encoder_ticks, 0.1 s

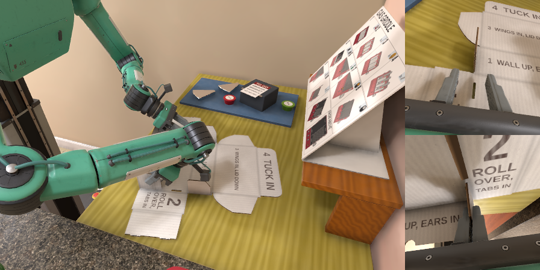R joints 54 22 -76 75 87 -111 45, 487 -130 47, -65 -10 -76, 16 -99 0, 2. L joints 11 26 -55 114 -27 -76 71, 518 125 45, 81 12 -58, 15 -99 2, 42. Torso joints 812. Base. Camera 771 -601 617, -21 76 -61, 96 27 0
2665,2300,1181,2902,3033,788,2561,2,2172,2347,1425,3345,1744,1181,2860,42,812,0,0,2048

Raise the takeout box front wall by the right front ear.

2722,2308,1131,2910,3054,834,2556,34,2169,2346,1422,3339,1730,1185,2867,42,812,0,0,2048
